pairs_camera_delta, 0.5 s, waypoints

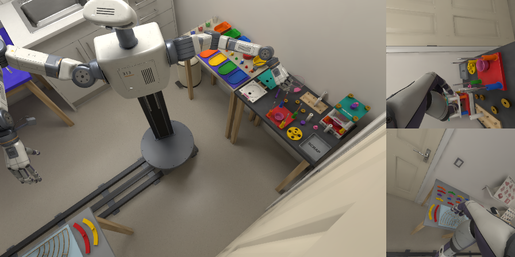R -621 150 949, 6 47 88, 30 83 -46, 96, tips 15 -12 123, 21 106 124, 4 106 125, -13 107 122, -28 104 102. L 526 -233 1318, 79 39 48, 9 -84 53, 13, tips 15 -27 124, 15 -66 125, 7 -44 74, -10 -40 66, -22 -39 60. Base. Camera 1276, -6 -47 -88

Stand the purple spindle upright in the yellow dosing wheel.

R: position x=+0 y=+0 z=+0 | L: position x=+2 y=-32 z=+36 rotation rx=-9.1 ry=-32.4 rz=-7.0 grip=+1 thumb thumb_x=+0 thumb_y=+0 thumb_z=+0 index index_x=+0 index_y=+0 index_z=-1 middle middle_x=-1 middle_y=+0 middle_z=+0 ring ring_x=+0 ring_y=+0 ring_z=+0 little little_x=+0 little_y=+0 little_z=+0 | base forward=+0 left=+0 turn_left=+0.0
